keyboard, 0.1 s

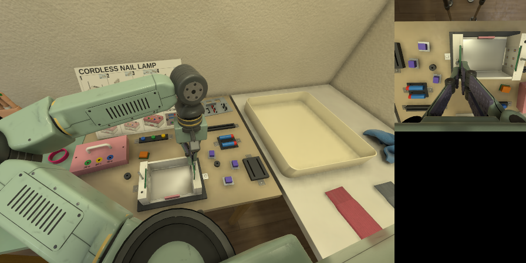R -17 423 267, 1 99 -11, -99 -1 -17, 3. Base. Camera 546, 0 75 66, 100 0 0

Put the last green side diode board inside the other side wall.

> f7 w1 x3
